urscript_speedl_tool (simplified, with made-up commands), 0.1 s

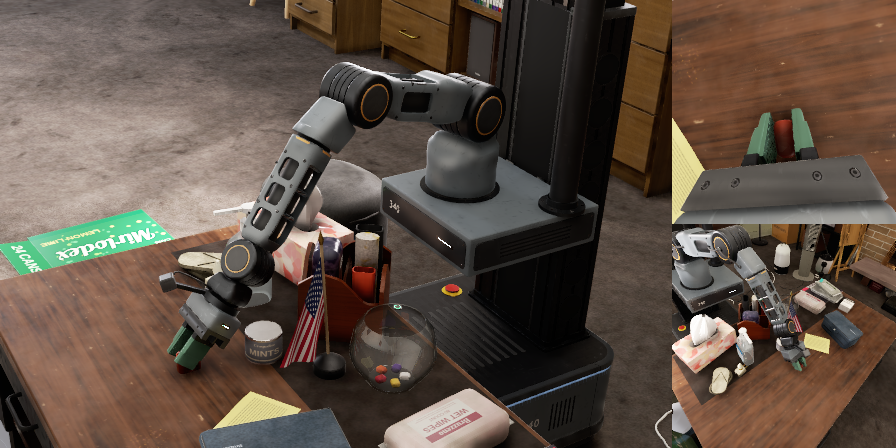R -231 986 1424, -56 76 -34, -51 1 86, 21. Camera 1017, 1 46 89, 100 -2 0

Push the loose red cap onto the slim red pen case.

speedl(in_tool([0.044, 0.020, -0.081, 0.00, 0.00, 0.00]), a=5)
rq_move(213)
